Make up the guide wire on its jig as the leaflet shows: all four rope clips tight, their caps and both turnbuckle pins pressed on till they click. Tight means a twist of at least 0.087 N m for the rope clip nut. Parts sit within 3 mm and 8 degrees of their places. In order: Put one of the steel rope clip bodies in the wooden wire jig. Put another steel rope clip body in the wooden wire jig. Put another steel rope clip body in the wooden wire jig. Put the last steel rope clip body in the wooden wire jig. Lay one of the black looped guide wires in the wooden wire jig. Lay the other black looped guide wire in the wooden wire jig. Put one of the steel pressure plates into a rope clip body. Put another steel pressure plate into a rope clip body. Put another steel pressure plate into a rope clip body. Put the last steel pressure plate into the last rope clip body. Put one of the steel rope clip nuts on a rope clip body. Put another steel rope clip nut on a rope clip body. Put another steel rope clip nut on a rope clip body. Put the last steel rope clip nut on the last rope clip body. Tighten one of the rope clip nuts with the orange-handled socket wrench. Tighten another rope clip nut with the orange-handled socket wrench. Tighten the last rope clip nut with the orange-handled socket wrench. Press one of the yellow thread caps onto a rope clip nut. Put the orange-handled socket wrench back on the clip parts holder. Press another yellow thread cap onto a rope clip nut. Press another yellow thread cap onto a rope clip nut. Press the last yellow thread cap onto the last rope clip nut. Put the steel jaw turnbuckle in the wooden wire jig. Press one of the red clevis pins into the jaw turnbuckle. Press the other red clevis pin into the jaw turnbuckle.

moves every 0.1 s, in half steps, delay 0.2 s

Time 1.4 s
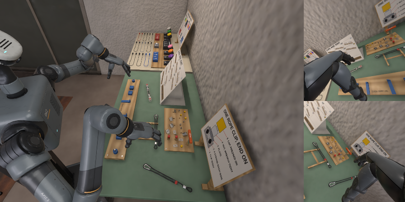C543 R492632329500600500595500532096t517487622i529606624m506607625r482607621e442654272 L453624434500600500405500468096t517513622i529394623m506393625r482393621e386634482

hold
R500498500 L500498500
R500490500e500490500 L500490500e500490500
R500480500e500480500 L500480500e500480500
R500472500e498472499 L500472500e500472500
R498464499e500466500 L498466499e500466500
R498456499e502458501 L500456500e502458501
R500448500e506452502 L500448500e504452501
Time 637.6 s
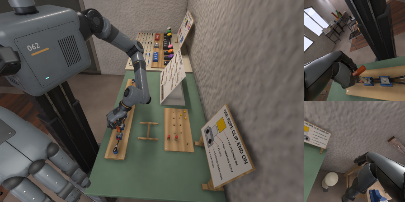C543 R458566273500600500588500452096t517487622i529606623m506607625r482607621e381588271 L453665376500600500591500541009t517467623i525441624m506441624r486458556e478596466

Le553440478
L501498498498500499500e550442473
Le546442471
Le541444468
Le536446464
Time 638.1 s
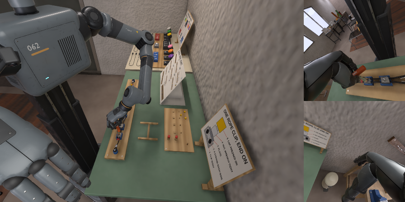C543 R458567273500600500588500452096t517487622i529606623m506607625r482607621e382589271 L453665376501600499591500541009t517467623i525441624m506441624r486458556e493580459

Le532448464
Le529448461
Le525450456
Le521452454
Le518456456
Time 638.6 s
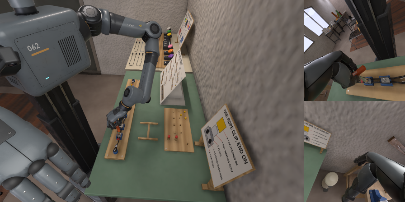C543 R458566273500600500588500452096t517487622i529606623m506607625r482607621e382589271 L453665376501600499591500541009t517467623i525441624m506441624r486458556e500569451

Le514458454
Le511462459
L500488500
L502476501
L514470500500492500500
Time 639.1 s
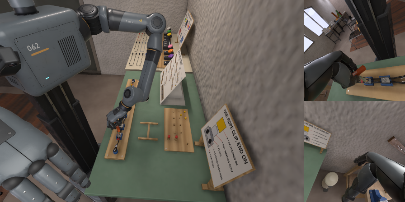C543 R458567273500600500588500452096t517487622i529606623m506607625r482607621e382589271 L453665376501600500591500541009t517467623i525441624m506441624r486458556e504557439

L530468499500484500500
L544478496499474502500
L548490496499468502500
L551500496500464500500
L549502495500462500500
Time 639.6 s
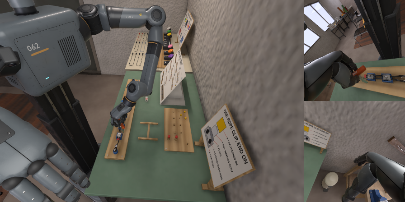C543 R458566273500600500588500452096t517487622i529606623m506607625r482607621e382589271 L460658375500600499584500554009t517467623i525441624m506441624r486458556e504551444

L548504496500462500500
L549504495498462499500
L549504495498462499500
L547504495500464500500
L547504495500464500500
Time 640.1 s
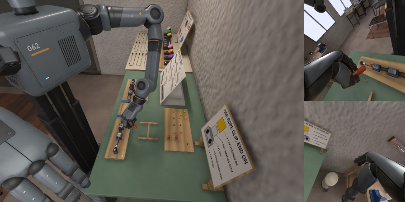C543 R458566273500600500588500452096t517487622i529606623m506607625r482607621e382589271 L475659373500600499558500582009t517467623i525441624m506441624r486458556e501552455

L548504494498462499500
L549502495498462499500
L548502496500462500500
L548504496500462500500
L547504495498464499500
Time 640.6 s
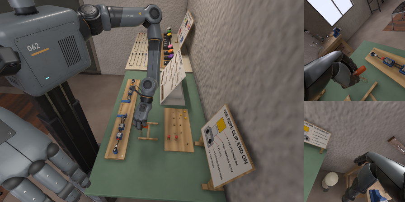C543 R458566273500600500588500452096t517487622i529606623m506607625r482607621e382589271 L488660372500600499526500597009t517467623i525441624m506441624r486458556e499552458

L548504494499464497500
L549504495501462498500
L549502495500462500500
L548502494498462499500
L547504495498462499500
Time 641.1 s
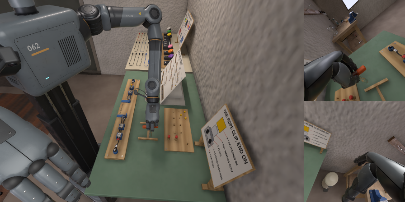C543 R458566273500600500588500452096t517487622i529606623m506607625r482607621e382589271 L502662370501600500491500600009t517467623i525441624m506441624r486458556e500552458

L547504495500464500500
L548502496500464500500
L549502495498462499500
L548504494498462499500
L548504494501462498500
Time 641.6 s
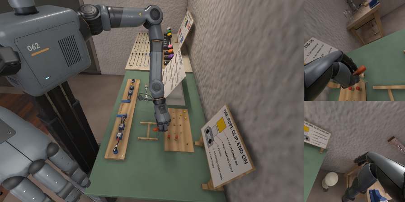C543 R458566273500600500588500452096t517487622i529606623m506607625r482607621e382589271 L515663369500600499457501590009t517467623i525441624m506441624r486458556e501553455

L549502495501462498500
L547502495500464500500
L547502495498464499500
L549502495499462497500
L548504496500462500500e508502467
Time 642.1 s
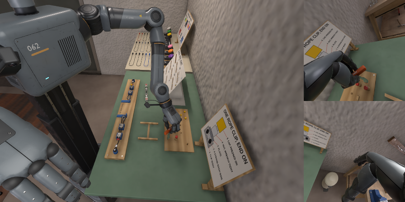C543 R458566273500600500588500452096t517487622i529606623m506607625r482607621e382589271 L527664368500600500431500572009t517467623i525441624m506441624r486458556e502554451

L548502494500462500500
L548502494501464498500
L548504494499462497500
L549504495498462499500
L548504496500464500500e504510466
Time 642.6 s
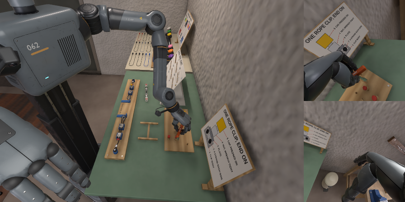C543 R458567273500600500588500452096t517487622i529606623m506607625r482607621e381588272 L541665366501600500408501540009t517467623i525441624m506441624r486458556e504556441

L546506497501466498500e504508459
L544508496501468498500
L534510496500476500500
L521514497500484500500
L510508500499490497500
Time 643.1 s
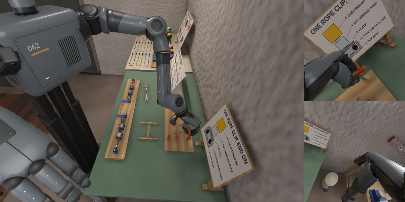C543 R458567273500600500588500452096t517487622i529606623m506607625r482607621e382589271 L553668365500600500401500511009t517467623i525441624m506441624r486458556e504560432

L503504499
hold
hold
hold
hold
hold
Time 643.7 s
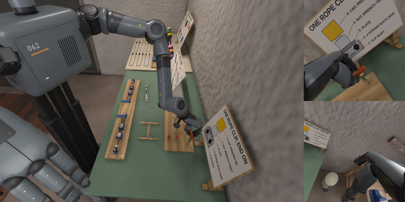C543 R458566273500600500588500452096t517487622i529606623m506607625r482607621e382589271 L555669365502600500400502507009t517467623i525441624m506441624r486458556e504562431

L499500502
L498500503500502500500
L495502504
L496506502500502500500
L500510500
L501510498t502487496i499508497m500505498
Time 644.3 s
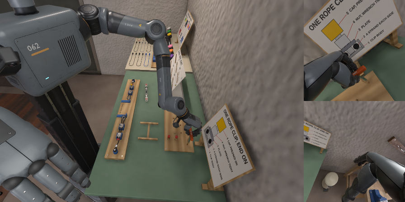C543 R458566273500600500588500452096t517487622i529606623m506607625r482607621e382589271 L554670365502600500400502508009t517467623i525441624m506441624r486458556e504562431

L498510499
L500510500
L500510500
L499510502
L499510502
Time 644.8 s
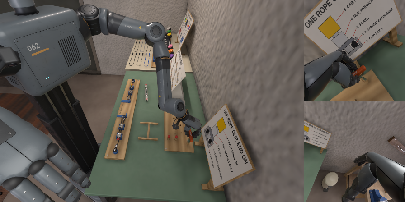C543 R458566273500600500588500452096t517487622i529606623m506607625r482607621e382589271 L554673365502600500400502508009t517467623i525441624m506441624r486458556e504564430

L500510500
L500508500
hold
hold
hold
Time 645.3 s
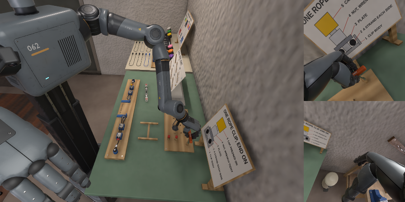C543 R458566273500600500588500452096t517487622i529606623m506607625r482607621e382589271 L554675365502600500400502508009t517467623i525441624m506441624r486458556e503567430

Lt501492498i500504499m500503499
Lt500499500i500501500m500501500
Lt500501500i500499500m500499500
Lt500501500i500499500m500498500
Lt500502500i500498500m500498500
Lt500502500i500497500m500497500
L500500500t500506500i501493500m500493500r500501503
Lt500505500r500502506
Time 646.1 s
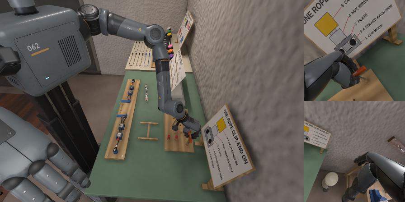C543 R458566273500600500588500452096t517487622i529606623m506607625r482607621e382589271 L554675365502600500400502508014t517469623i525439625m506439625r486458556e503567430

Lr500503507
Li500498500m500498500r500501506
Lr500500505
hold
hold
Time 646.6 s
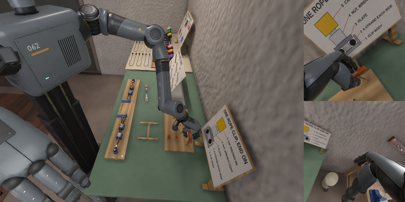C543 R458566273500600500588500452096t517487622i529606623m506607625r482607621e382589271 L554675365502600500400502508026t517474623i525432625m506432625r487460564e503567430

hold
hold
L500478500t500499500i500501500m500501500
L501458506t500496499i500502499m500502499e507464514
L504460537500504500500t500499500i500501500m500501500e506456538
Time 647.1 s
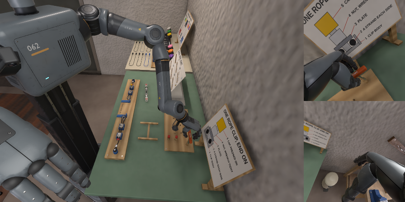C543 R458567273500600500588500452096t517487622i529606623m506607625r482607621e382589271 L554675365502600500400501508027t517475623i525432625m506432625r487460566e503566430

L505476571500510500500t500495499i500502499m500502499e502466562
L508502595501512503500t501491498i500504499m500504499r500500497e494484573
L509524605501514503500t500501500i500500501m500500501r500500501e488498571
L509536608501516503500t500504501i500498501m500499501r500500501e484506566
L510538606499516502500
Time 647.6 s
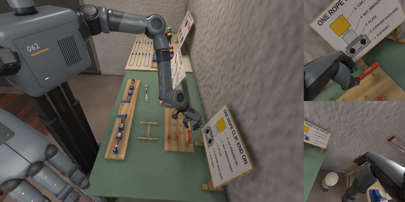C543 R458566273500600500588500452096t517487622i529606623m506607625r482607621e381588271 L556669381501600500401501515016t517467622i525435623m506435624r487460565e503559445

L510536599500514500500t500503501m500499500
L509534593500512500500
L507530579499512502500
L506528567499510502500
L505524547500506500500
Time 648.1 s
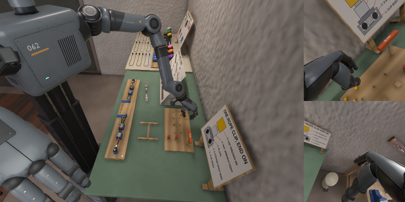C543 R458567273500600500588500452096t517487622i529606623m506607625r482607621e381589271 L558678405501600500404500527024t517473624i525433625m506433625r487460567e498563459

L503520528
L501510513500500500500
hold
hold
hold
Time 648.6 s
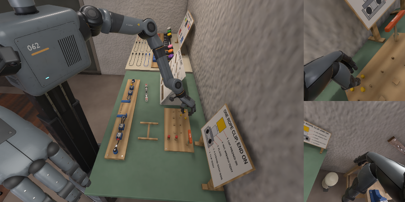C543 R458566274500600500588500452096t517487622i529606623m506607625r482607621e381589271 L559684416500600500405500533024t517474624i525433625m506433625r487460567e494569465

hold
L499508497
L498518492
L495522489
L497520491
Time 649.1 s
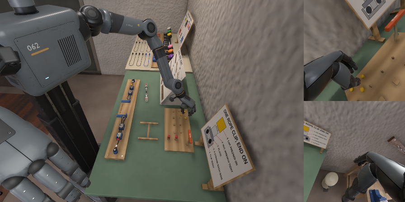C543 R458566273500600500588500452096t517487622i529606623m506607625r482607621e381588271 L559685416500600500405500532024t517474624i525433625m506433625r487460567e494570465

L499520494
L500522500
L499520502e498518492
L497518501
L501512498
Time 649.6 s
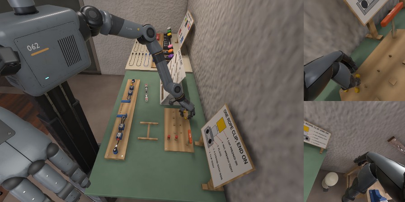C543 R458566273500600500588500452096t517487622i529606623m506607625r482607621e381589271 L558692414500600500405499532024t517474624i525433625m506433625r487460567e493576462

L498510499
L500504500
hold
L500500500
hold
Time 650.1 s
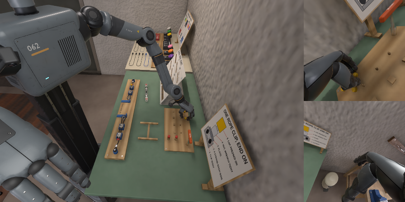C543 R458566273500600500588500452096t517487622i529606623m506607625r482607621e382589271 L558694414500600500405500532024t517474624i525433625m506433625r487460567e492579461

Lt500497500i500503500m500503500
Lt500494500i500505500m500505500
Lm500505500
Lt500495500i500505500m500505500
Lt500496500i500505500m500505500
Lt500496500i500505500m500505500
Lt500495500i499505500m500506500
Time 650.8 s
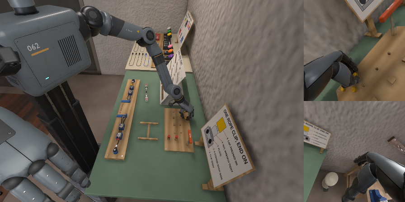C543 R458566273500600500588500452096t517487622i529606623m506607625r482607621e382589271 L558694414500600500405500532012t517467624i525438625m506439625r487460567e492579461

Lt500499500i499505500m500503500
Lt500501500m500500499
Lt500494498i500502499m500503498
Lt501489497i500503499m500505498r500500497
hold
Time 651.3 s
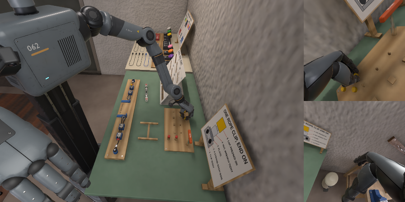C543 R458566273500600500588500452096t517487622i529606623m506607625r482607621e382589271 L559694414500600500405500532007t517467624i524444625m506443625r487460567e492578461

Li500503498r500500497
Li500504498r500500497
Lr500500497
Lr500500497
hold
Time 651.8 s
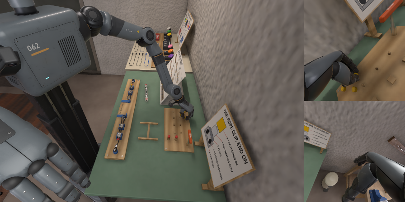C543 R458566273500600500588500452096t517487622i529606623m506607625r482607621e382589271 L558694414500600500405500532004t517464624i524443625m506443625r487460562e492579461

L500498500r500500497
L497488501
L492478497
L473474489r500499499
L452478482
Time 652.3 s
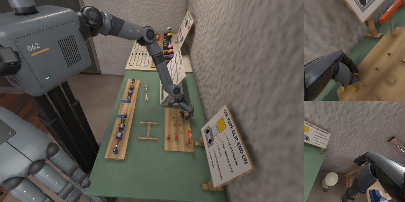C543 R459566273500600500588500452096t517487622i529606623m506607625r482607621e382589271 L558691414500600500405500532004t517464624i524443625m506443625r487460558e493576462

L429482473
L415486469t501490497m500506497r500499499e502472511
L405488465t501489496i500505498
L402488463r500499499
L398490462
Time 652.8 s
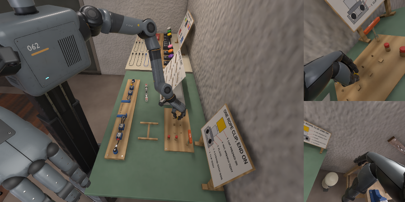C543 R458566273500600500588500452096t517487622i529606623m506607625r482607621e381588271 L539686407500600500405500532004t517464624i524443625m506443625r487458557e493568466

L398490462e500502500
L399490463e502506494
L400490462e500514493
L398492462e500522490
L398490462e501526484
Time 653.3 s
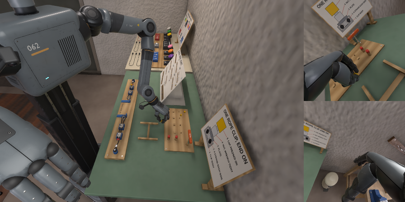C543 R458566273500600500588500452096t517487622i529606623m506607625r482607621e381588271 L511683397500600500405500532004t517464623i524444624m506443625r486458557e493570466

L400490462
L398490462
L399490463t501491498i500504499
L399490463t500493498m500505498e495548465
L404490464e494550459
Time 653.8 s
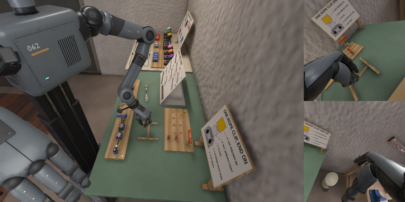C543 R458566273500600500588500452096t517487622i529606623m506607625r482607621e382589271 L486681388500600500405500532004t517464623i524443624m506443625r486458557e492577463

L410490466e486552459
L419494469e483550464
L429496473e482546466
L440498478
L452500482
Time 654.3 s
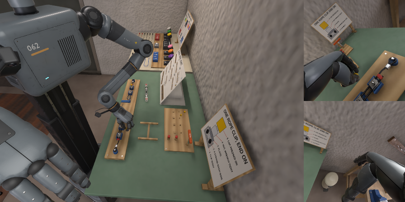C543 R458566273500600500588500452096t517487622i529606623m506607625r482607621e382588271 L462678379500600500405500532004t517464624i524444625m506443625r486458557e489591453

L467508488
L481512492
L492508497
hold
hold
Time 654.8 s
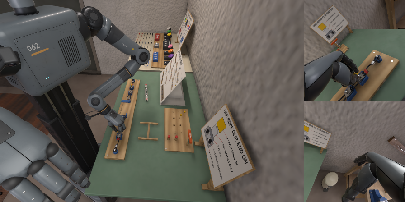C543 R458566273500600500588500452096t517487622i529606623m506607625r482607621e382589271 L453679376500600500405500532004t517464624i524444625m506443625r486458557e485599447

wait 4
L500502500
L500504500
L500504500
hold
L500502500
